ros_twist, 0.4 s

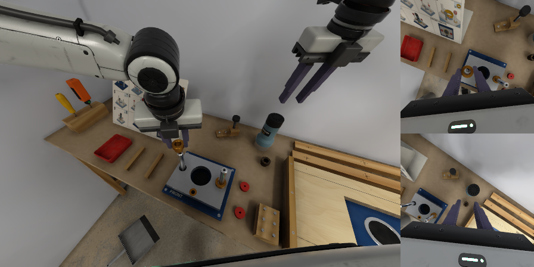R 462 -311 301, 20 -2 -98, -8 -100 0, 40. L 410 33 200, 27 1 -96, 0 -100 -1, 37. Base. Head -6 47. Camera 149 -9 514, 68 -7 -73, -10 -99 0

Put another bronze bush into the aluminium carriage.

right_twist: {linear: {x: 0.000, y: 0.000, z: 0.000}, angular: {x: 0.00, y: 0.00, z: 0.00}}
right_gripper: {position: 0.040}
left_twist: {linear: {x: -0.003, y: -0.006, z: -0.018}, angular: {x: 0.00, y: 0.00, z: 0.00}}
left_gripper: {position: 0.000}
cmd_vel: {linear: {x: 0.000, y: 0.000}, angular: {z: 0.000}}
head: {pan: 0.00, tilt: 0.00}
